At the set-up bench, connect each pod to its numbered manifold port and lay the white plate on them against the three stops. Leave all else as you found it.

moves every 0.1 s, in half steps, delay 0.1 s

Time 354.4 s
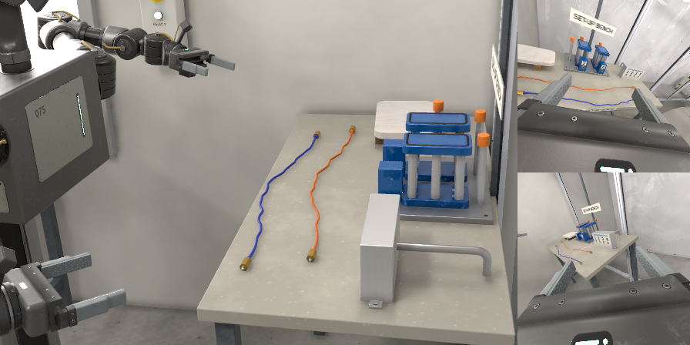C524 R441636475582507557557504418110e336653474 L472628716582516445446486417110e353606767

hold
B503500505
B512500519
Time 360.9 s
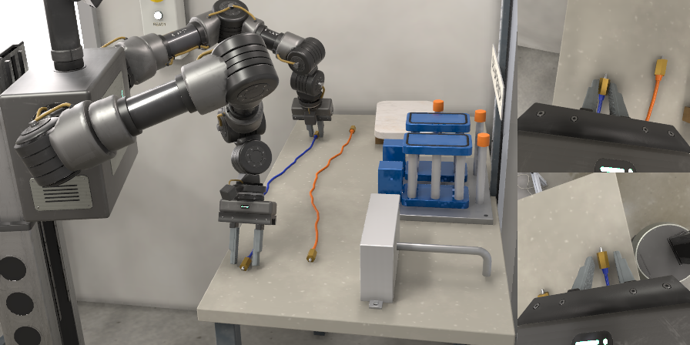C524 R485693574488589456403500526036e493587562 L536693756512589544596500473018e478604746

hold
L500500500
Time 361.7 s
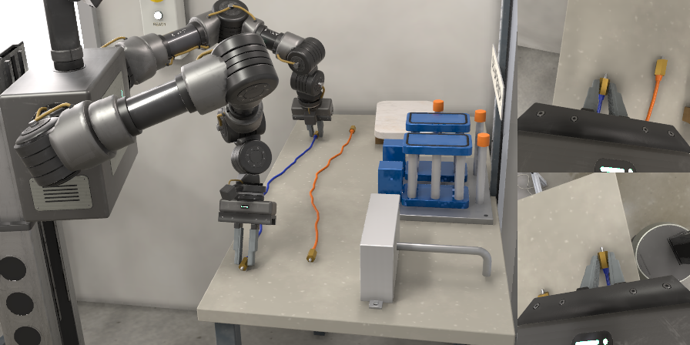C524 R485693574488589456403500526017e493587562 L536693756512589544596500474017e478604746

R541482488504482499500 L547470459496530501500
R558474486507472500500 L563460436494542502500
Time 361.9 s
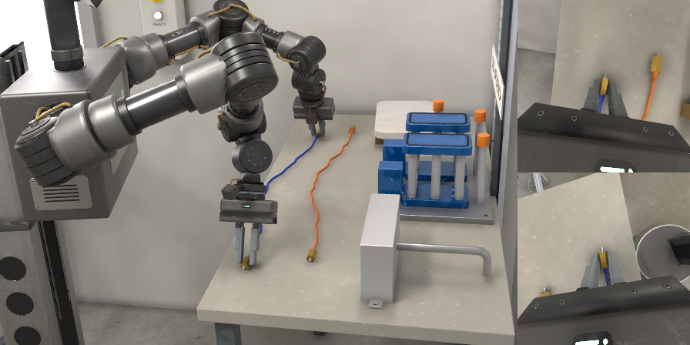C524 R487692574490589456403500523017e492586561 L538691755514589543595500469017e479603745

R575466479510462497500 L564456411491552501500
R583464476510454497500 L553462391494552502500
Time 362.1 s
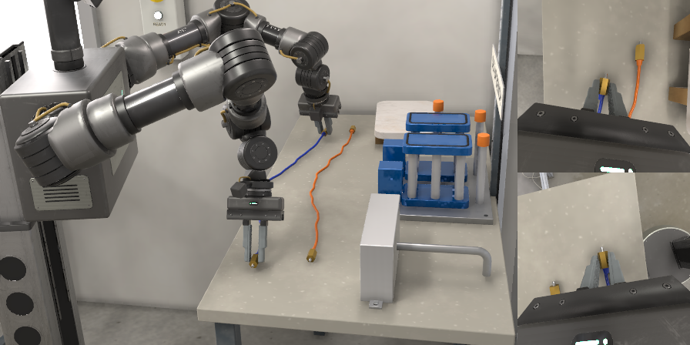C524 R492690573493590457401500515017e492584559 L544688749519590539590500456017e480601743

R581466469509448496500 L537470379496550501500e517472466
R574470470507446495500 L528476373496546501500e519474462
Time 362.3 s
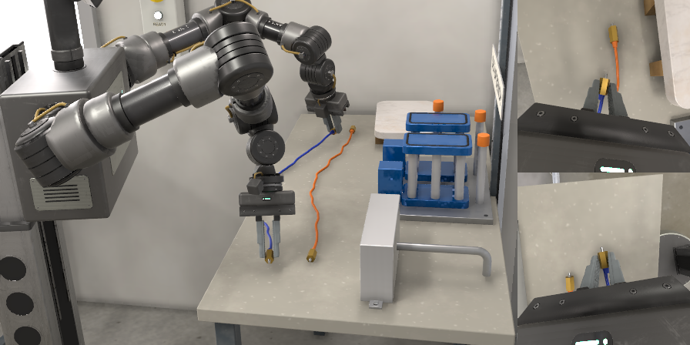C524 R501686570500592461400500499017e490580554 L549684739525591532580500441017e481598740

R566474468507446495500e489484439 L518482370496544501500e518478463
R559478468504448495500e489496432 L512486371497542500500e519484462
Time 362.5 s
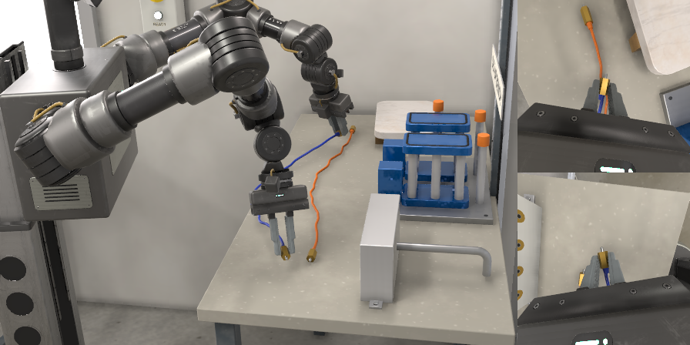C524 R508683567508593464402501481017e488577550 L552681726529592527570499428017e483596736

R550484467504448495500e487496433 L505490372499540498500e520486459
R543488467501446494500e489504432 L501492370499538498500e521488453
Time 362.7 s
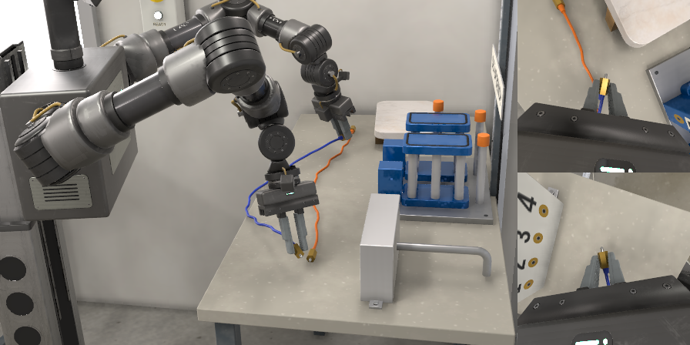C524 R514681564516593467407503464017e487576543 L553680714533592522559498419017e485594732

R536492467499446496500e490514426 L498494369499540498500e523490449
R531498468498446497500e488518428 L498498369499540498500e524494447
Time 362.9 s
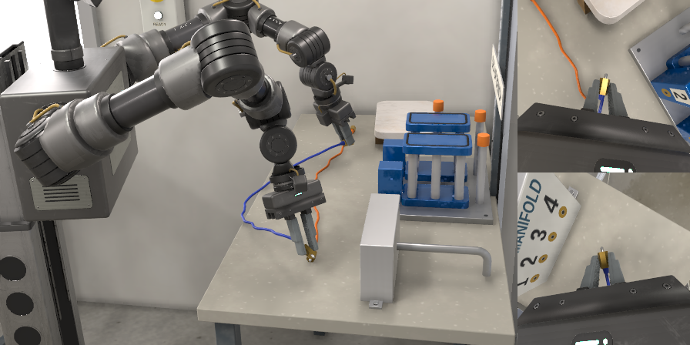C524 R519679560523593472415505447017e486576537 L553679701536592517547498412017e488593727

R531500471497446495500e487526426 L498500369499540498500e523496442
R528502473494446495500e486528429 L498502369500542497500
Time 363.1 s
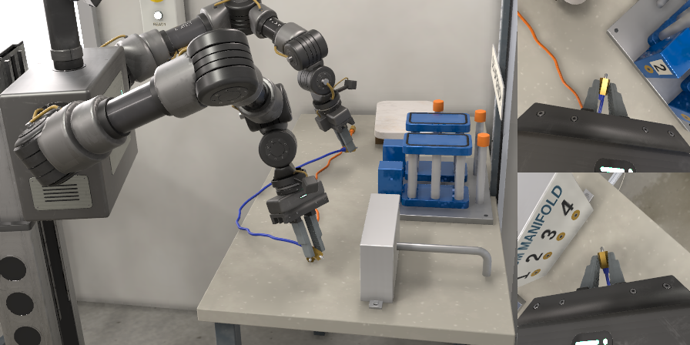C524 R522679557529593476426505433017e485578529 L553679688539592512535498406017e490592722

R524506475494448495500e487532436 L498504372502544496500
R525506477492448496500e484536433 L498506369501548494500
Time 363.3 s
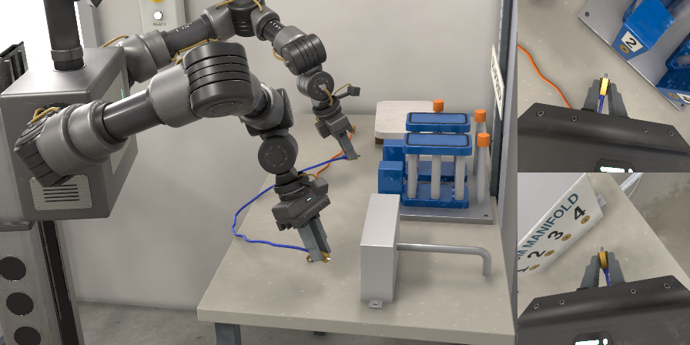C524 R524679554534592480440505420017e483581522 L552679675540591507521498402017e492592716

R527508479492452496500e484536440 L503508376501550494500
R529508482492458496500 L511510387503552493500
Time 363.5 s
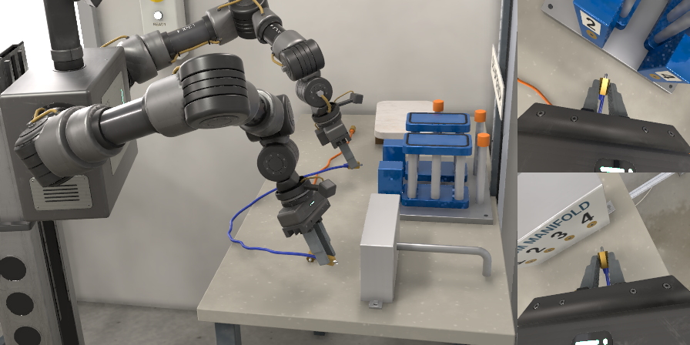C524 R527680552539591484455503411017e482584516 L552680662543590501505498400017e494592709

R526508489495470496500 L516510418502538496500
R521508492496482498500 L517510451500522497500
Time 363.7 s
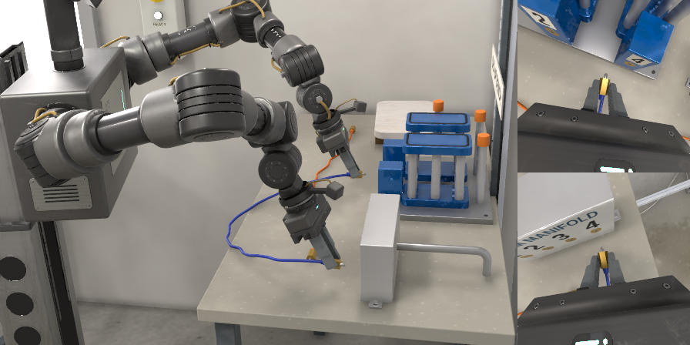C524 R530681550542590488469501405017e480587511 L553681650544590494487499401017e496593703

R512504496 L512504479499510498500
R504500499499498498500 L505502494
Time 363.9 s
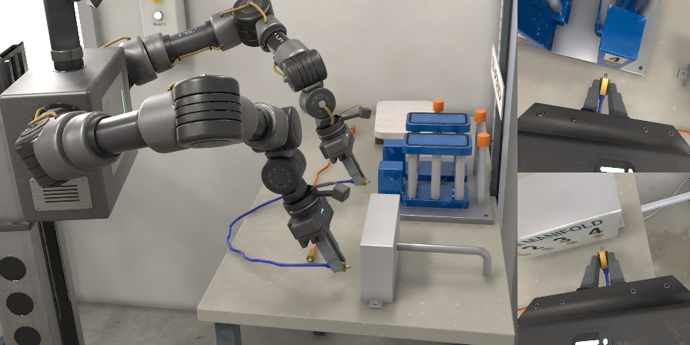C524 R532682549544589490476500403017e480588509 L554682644544589490478500402017e496594700

R500498500
hold
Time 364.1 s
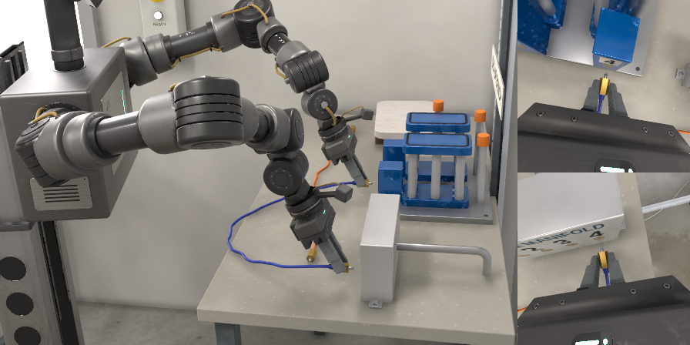C524 R533682549544589490477500403017e480589509 L555682643544589489476500403017e497595699

hold
R509500499 L507498500
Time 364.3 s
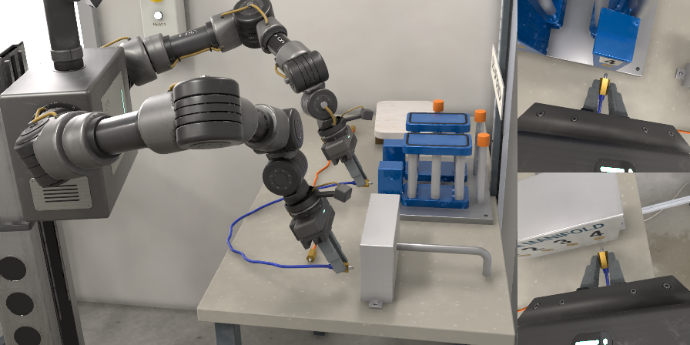C524 R533682549545589489477500403017e480589509 L555682643544589489476500403017e497595699

R515498497 L516498498
R522498497 L522498497
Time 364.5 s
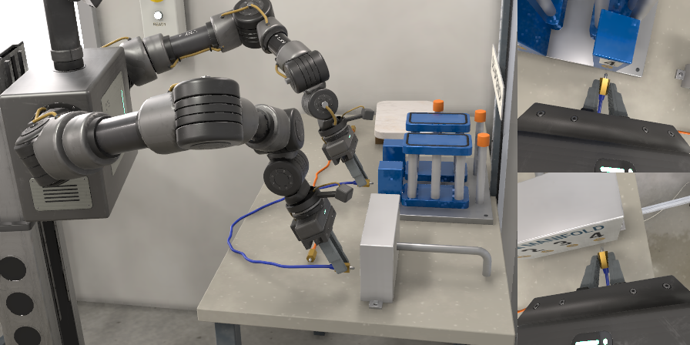C524 R534682548545589489477500403017e480589509 L556682643544589489477500403017e497595699

R524498495 L524500495
R525500494 L522500497
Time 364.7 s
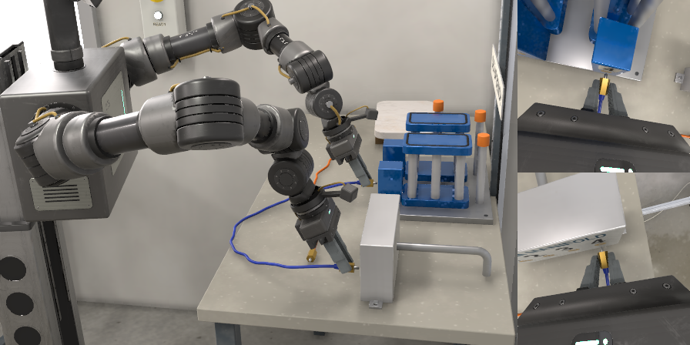C524 R536682548544589489477500403017e480589509 L558682643544589489476500403017e497595698

R524498493 L523498494
R527498493 L525498494
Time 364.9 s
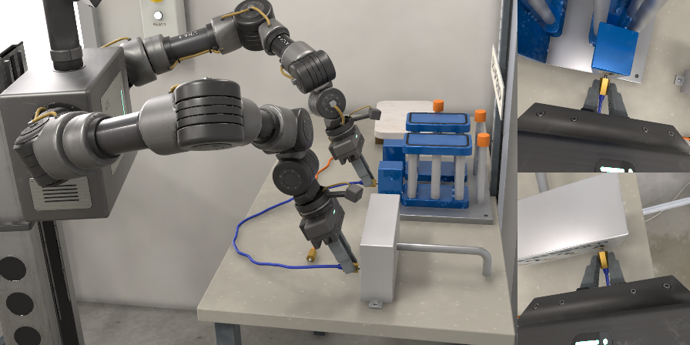C524 R537682548544589490477500403017e480590509 L559682643543590489477500403017e497596697

R529498492 L527500493
R527500493 L527500493
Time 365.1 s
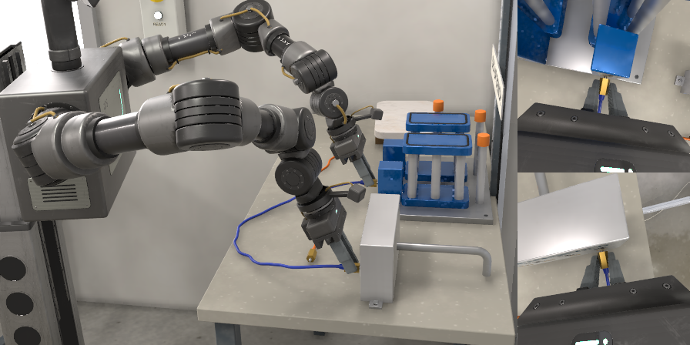C524 R538682548542590490478500403017e481590509 L560682642542590490476500403017e497597695

R525500494
hold
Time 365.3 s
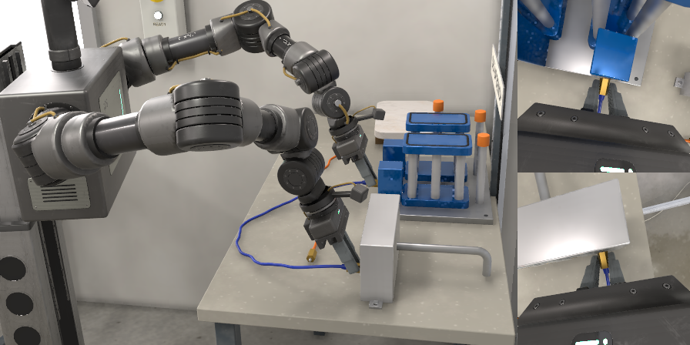C524 R539682547543590490477500403017e481591510 L561682642542590490477500403017e498597694

hold
hold
R512500496 L512498496
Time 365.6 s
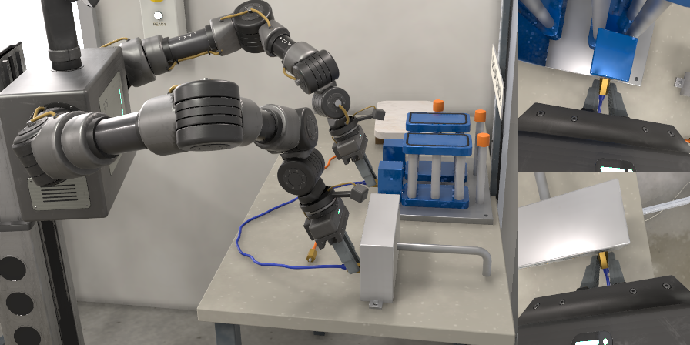C524 R539682547543590490477500403017e481591510 L561682642542590490477500403017e498597694

R504500499 L503498498
R497500500 L497498500
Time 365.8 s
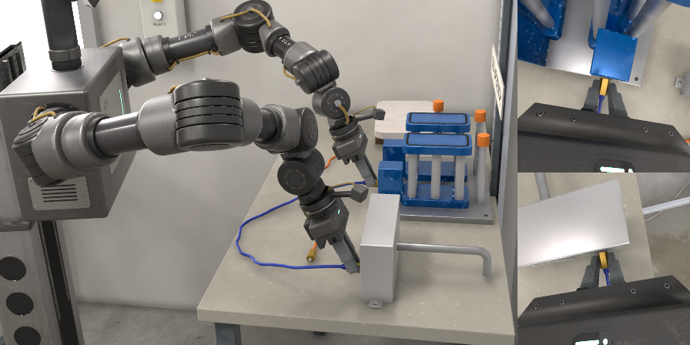C524 R539682547543590490477500403017e481591510 L561682642542590490477500403017e498597694

R491498501 L491498501
R491498501 L490498500
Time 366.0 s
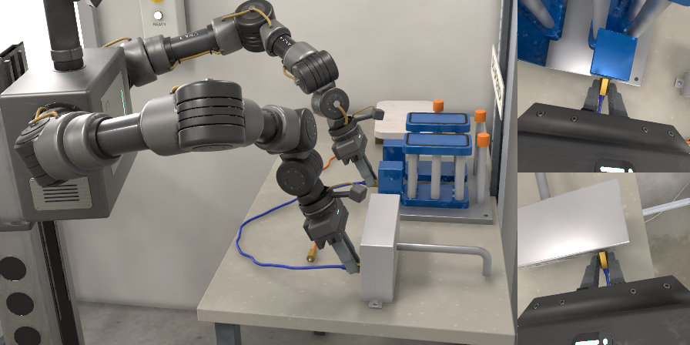C524 R539682547544589490477500403017e481590509 L561682642544589490477500403017e498596696

R491498501
L491498501
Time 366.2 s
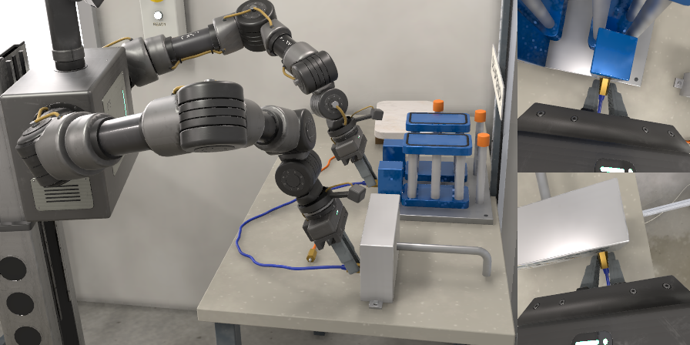C524 R539682547545589489477500403017e480590509 L561682642545589489477500403017e498596697

hold
hold
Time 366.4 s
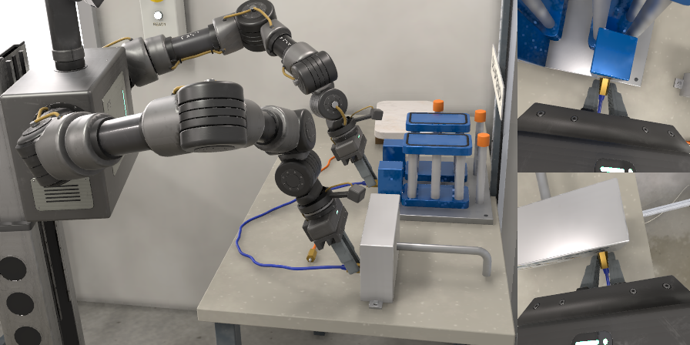C524 R539682547545589489477500403017e481590509 L561682642545589489477500403017e498596697

R494498502500500503519 L493498500501500502519
R496498501
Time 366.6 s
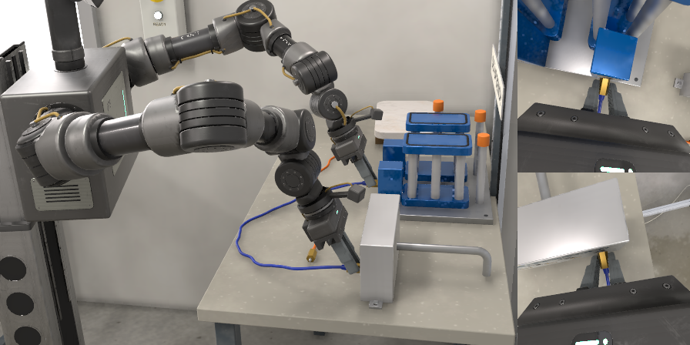C524 R539682547545589489477500403017e480590509 L561682642545589489477500403017e497596697

L496498501
hold
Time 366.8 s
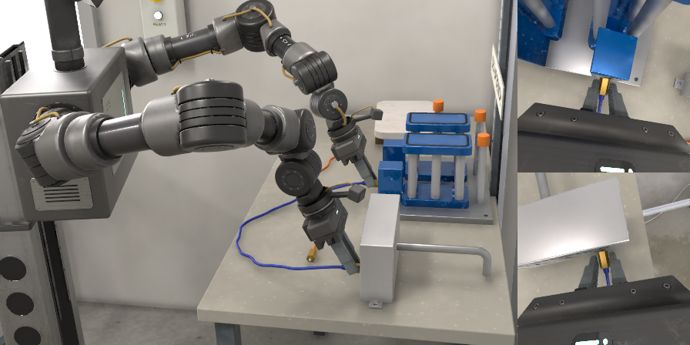C524 R539682547544589489477500403028e481590509 L560682642544589489477500403025e497596696

R500500500
R500500500 L498498501
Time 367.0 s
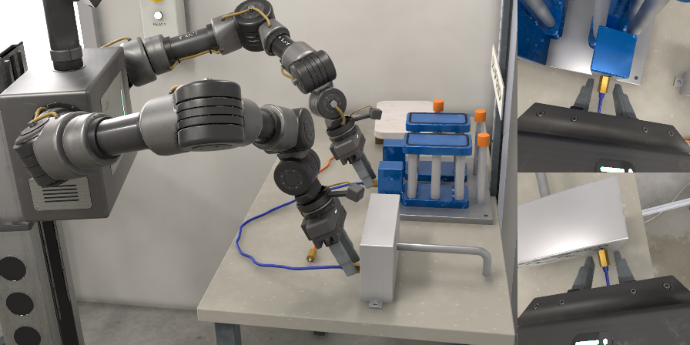C524 R538682547544589489477500403036e480590509 L560682642544589489477500403036e497596696

R496494501 L490486503
R490484503 L480470509500496500500
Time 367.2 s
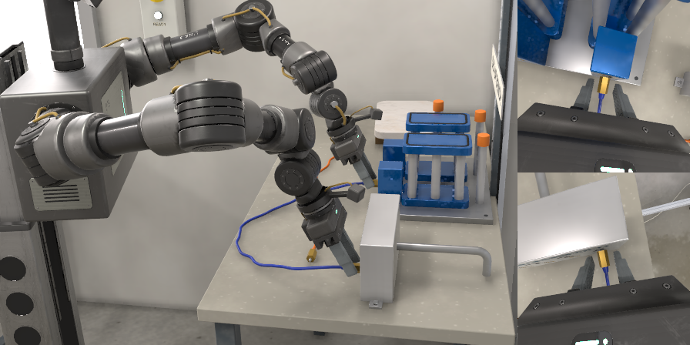C524 R538682547544589489477500403036e480590509 L560682642544589490477500403036e497596696

R477470506503508500500 L470458534498474504500
R470462509506520501500 L465456564496452508500e485462528
